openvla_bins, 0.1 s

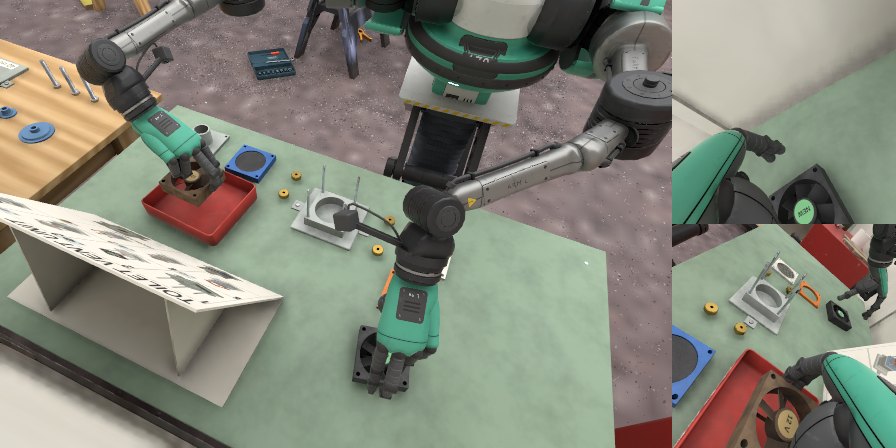R -269 -97 692, -6 60 80, 89 39 -22, 79, tips 15 1 125, 24 95 126, 7 95 125, -10 43 56, -22 42 51. L 69 179 532, -7 60 80, 18 -78 60, 96, tips 16 12 123, 24 -106 124, 6 -106 125, -10 -40 66, -21 -39 59. Camera 1421, 7 -60 -80

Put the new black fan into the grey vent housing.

128 128 129 128 128 128 170 128 128 128 128 128 128 128 128 128 128 128 128 128 128 128 128 128 129 128 128 128 255 128 128 128 128 128 128 128 129 128 128 128 128 128 128 128
